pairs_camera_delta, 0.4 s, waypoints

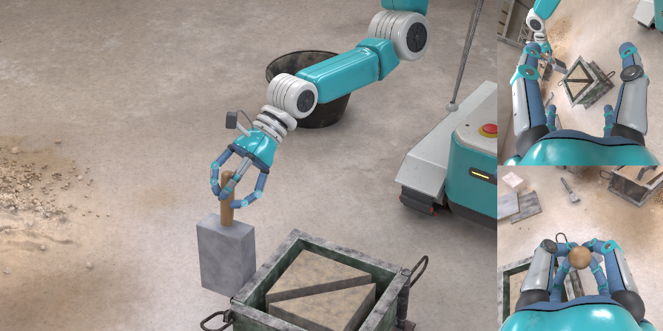R -43 51 1435, -56 82 -13, -8 10 99, 21, tips 0 -12 120, 12 0 119, 0 22 121, -22 0 122. L 429 -16 1310, -71 12 69, 61 -40 69, 126, tips 0 73 123, 73 0 123, 0 -73 123, -73 0 123. Camera 1168, -3 -82 -58

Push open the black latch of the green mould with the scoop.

R: position x=+3 y=-6 z=+2 rotation rx=-1.9 ry=-1.1 rz=+0.8 grip=-15 thumb thumb_x=-2 thumb_y=+6 thumb_z=-3 index index_x=-10 index_y=+11 index_z=-6 middle middle_x=-8 middle_y=-36 middle_z=-27 ring ring_x=+36 ring_y=+9 ring_z=-27 | L: position x=+0 y=+0 z=+0
